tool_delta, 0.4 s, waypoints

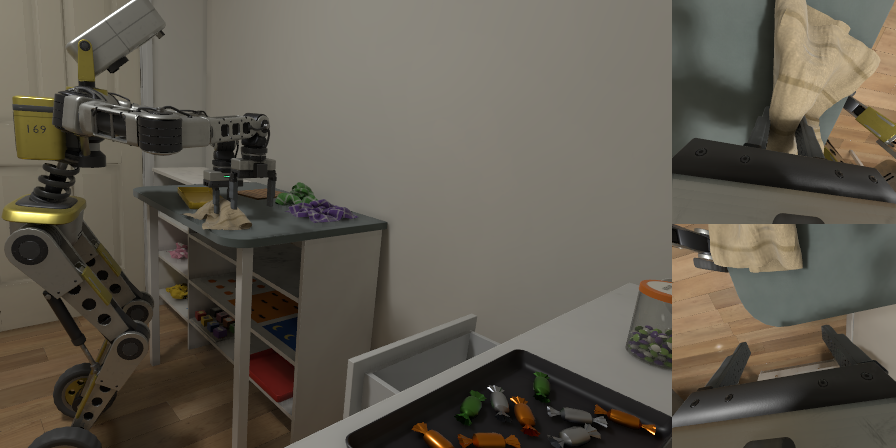R -210 246 1224, 0 100 0, 76 0 64, 100. L -330 306 1396, 0 100 0, -79 0 -62, 31. Base. Camera 1142, 2 23 97, 100 -7 0

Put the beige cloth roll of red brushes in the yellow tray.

R500500500 L500498493500500500497
